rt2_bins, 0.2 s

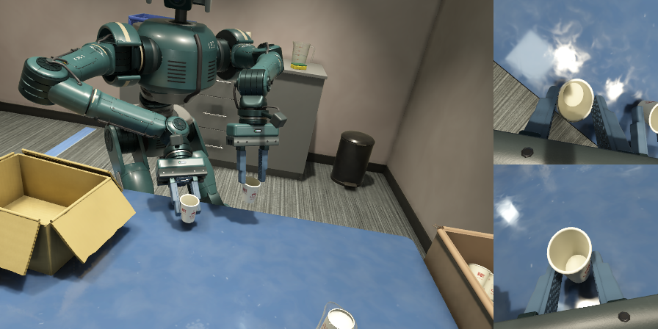R 542 -264 44, 79 -25 -56, -31 -95 -1, 34. L 595 -133 121, 30 -10 -95, -28 -96 1, 39. Camera 1135 -670 511, -65 62 -43, 63 76 14

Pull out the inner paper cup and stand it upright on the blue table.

0 162 120 127 128 128 139 185 129 127 116 128 128 128 171
